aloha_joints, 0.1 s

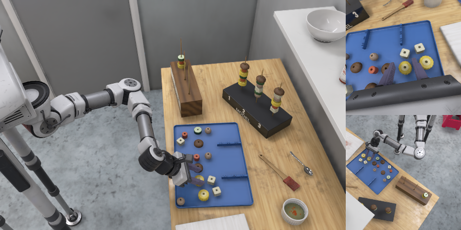R joints -15 72 95 125 153 92 -84, 632 -358 46, 65 -28 -70, -39 -92 0, 45. Torso joints 491. Base. Camera 277 -837 1044, 33 58 -74, 84 -54 -5
[-0.257, 1.264, 1.665, 2.183, 2.664, 1.605, -1.465, 0.41, 0.491, 0.000, 0.000, 0.000]

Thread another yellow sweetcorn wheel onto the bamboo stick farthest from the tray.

[-0.263, 1.244, 1.703, 2.170, 2.702, 1.581, -1.473, 0.41, 0.491, 0.000, 0.000, 0.000]
